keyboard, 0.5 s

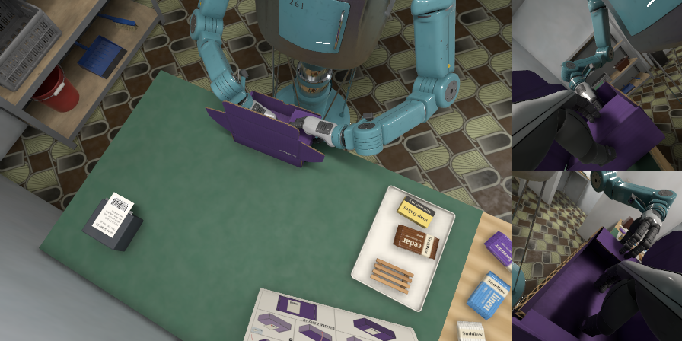R -47 978 461, 0 100 -1, 87 0 -50, 58, tips 15 12 124, 21 84 125, 4 84 125. L 75 914 405, -30 94 14, 86 33 -40, 59, tips 15 -10 124, 21 -83 126, 4 -84 125. Base. Camera 1847, -8 95 31, 100 8 0

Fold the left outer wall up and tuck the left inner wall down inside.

R> z4 L> a3 f11 w1 k7 l15 middle 0 1 1
